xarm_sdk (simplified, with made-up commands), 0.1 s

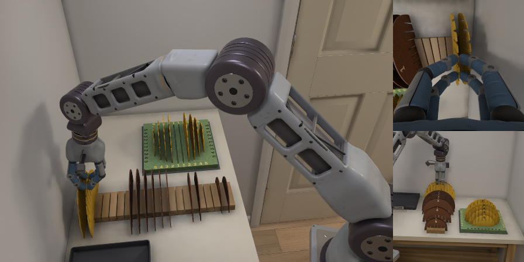R 1000 -59 122, 13 5 -99, 93 33 14, 0, tips 18 -8 147, 18 8 147, -18 8 147, -18 -8 147. Base. Camera 566 536 854, 17 -75 -64, -97 -23 0
arm.set_servo_cartesian([1000.1, -58.8, 122.1, 171.9, -0.1, 109.6])
arm.set_gripper_position(0)
arm.move_thumb(18.1, -7.6, 147.0)
arm.move_index(18.4, 7.5, 147.1)
arm.move_middle(-18.4, 7.6, 147.2)
arm.move_ring(-18.4, -7.6, 146.9)
base.move(0.0, 0.0, 0.0)

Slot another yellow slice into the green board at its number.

arm.set_servo_cartesian([1000.2, -58.8, 121.3, 171.9, -0.1, 109.6])
arm.move_thumb(18.1, 3.0, 141.5)
arm.move_index(18.4, -8.1, 138.5)
arm.move_middle(-18.4, -8.5, 138.7)
arm.move_ring(-18.4, 8.6, 138.7)
base.move(0.1, 0.0, 0.0)
